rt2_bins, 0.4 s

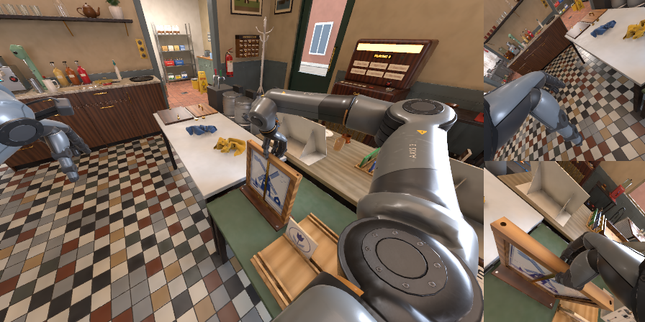R 534 -449 324, -1 12 -99, 6 -99 -12, 22, tips 16 27 123, 25 65 125, 6 65 125, -14 64 121. L 603 130 480, 0 0 -100, -100 0 0, 96, tips 17 13 122, 29 -106 123, 6 -107 125, -18 -107 121. Base. Head -32 38. Camera 124 -47 724, 67 -42 -61, -53 -85 0

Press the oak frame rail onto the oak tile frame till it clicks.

0 128 128 125 128 128 128 195 124 97 141 130 146 135 128 139 132 128 133 129 128 128 128 128 128 128 0 128 128 128 128 128 128 128 128 128 128 128 128 128 128 128 128 128
